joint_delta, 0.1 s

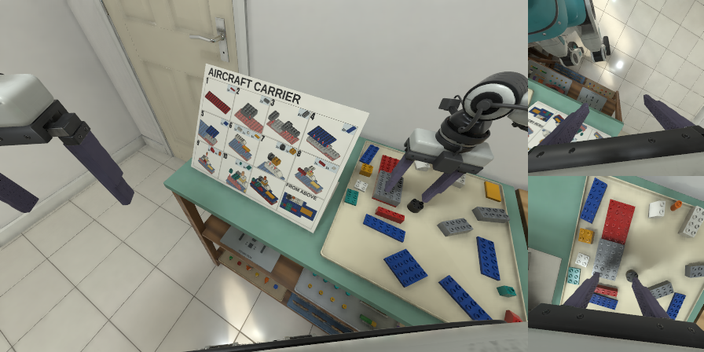R joints 107 73 -116 105 -88 79 58, 422 -397 65, 1 0 -100, -45 -89 0, 76. L joints 132 61 -108 123 -63 95 -119, 340 250 244, 0 0 -100, 0 100 0, 128. Torso joints 332. Base. Camera 147 -7 497, 64 -6 -77, -9 -100 0

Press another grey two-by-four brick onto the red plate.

R513590508520486536312500 B500500500
